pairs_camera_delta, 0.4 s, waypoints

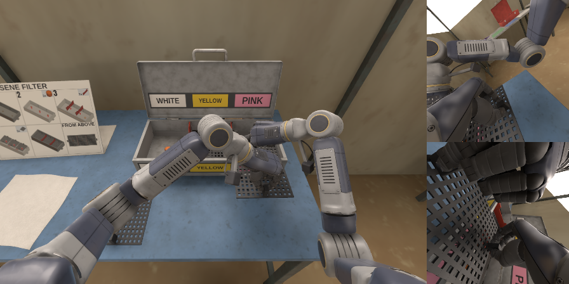R 145 5 658, -6 15 99, -100 -1 -6, 6, tips 16 36 124, 26 57 126, 3 57 125, -10 43 56, -22 41 51. L 147 125 533, 16 73 66, -99 12 9, 0, tips 16 -35 124, 17 -56 125, 7 -45 62, -10 -42 56, -22 -42 51. Base. Head 0 45. Camera 616, 0 -70 -71

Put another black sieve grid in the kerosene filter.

R: position x=+10 y=-45 z=+41 rotation rx=+0.4 ry=+0.4 rz=+0.3 grip=-6 thumb thumb_x=+3 thumb_y=+32 thumb_z=-15 index index_x=-5 index_y=-15 index_z=-6 middle middle_x=+2 middle_y=-14 middle_z=-7 ring ring_x=+0 ring_y=-1 ring_z=+0 little little_x=+1 little_y=+0 little_z=+0 | L: position x=+9 y=-45 z=+41 rotation rx=+0.1 ry=+0.0 rz=-0.1 grip=-1 thumb thumb_x=+3 thumb_y=-27 thumb_z=-12 index index_x=+4 index_y=+25 index_z=-13 middle middle_x=+0 middle_y=+0 middle_z=+0 ring ring_x=+0 ring_y=+0 ring_z=+1 little little_x=+0 little_y=+0 little_z=+0 | base forward=+0 left=+0 turn_left=+0.0
